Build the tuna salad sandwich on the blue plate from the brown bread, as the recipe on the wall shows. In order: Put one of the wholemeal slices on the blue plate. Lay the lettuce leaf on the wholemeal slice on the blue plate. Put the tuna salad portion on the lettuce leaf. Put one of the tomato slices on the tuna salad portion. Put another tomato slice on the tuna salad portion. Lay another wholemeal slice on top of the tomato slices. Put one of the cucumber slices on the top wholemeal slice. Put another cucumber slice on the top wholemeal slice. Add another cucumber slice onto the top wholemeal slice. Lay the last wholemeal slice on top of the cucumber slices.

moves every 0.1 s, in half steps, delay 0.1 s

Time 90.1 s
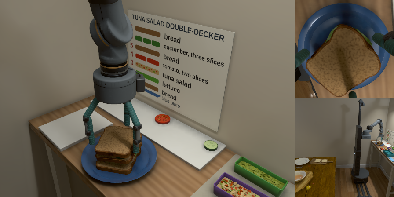C529 R483608387500600499526501597124e474480365

R500468500
R497446497
R497430495
R491420489500500500500
R485418484
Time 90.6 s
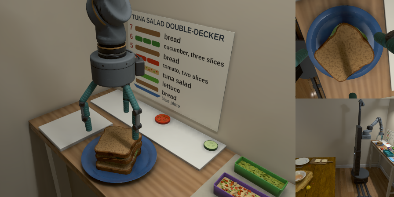C529 R482592386500600500526500597128e470468357

R480422480
R480432480
R485452484
R489470491
R494488495
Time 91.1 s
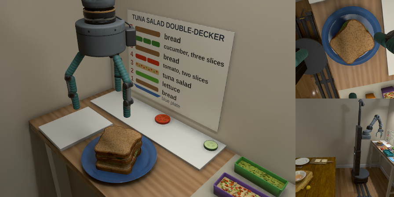C529 R478577382500600500526499597128e465457347

R498498499
R500500500
hold
hold
hold
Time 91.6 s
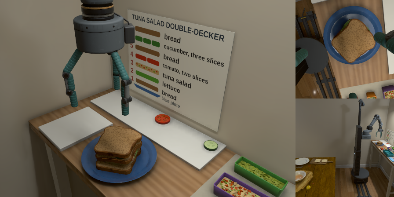C529 R478576381500600500526500597128e464456346

hold
hold
hold
hold
hold
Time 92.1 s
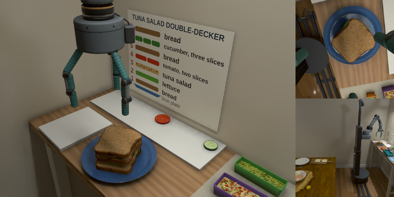C529 R478576382500600500526500597128e464456346

done
